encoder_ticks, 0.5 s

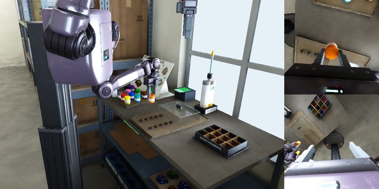R joints 164 -5 -137 89 -30 75 -166, 443 28 541, 0 0 -100, 0 -100 0, 110. L joints -9 -5 43 119 5 -109 92, 290 454 125, -1 1 -100, 65 76 0, 41. Torso joints 814. Base. Camera 368 -845 608, -10 93 -35, 99 11 1
3915,1995,489,3056,1712,2897,159,110,1949,1987,2539,3405,2099,808,3093,41,814,0,0,2048

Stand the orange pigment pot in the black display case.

3915,1995,489,3056,1712,2897,159,110,1978,2028,2311,3366,2069,804,3196,31,814,0,0,2048
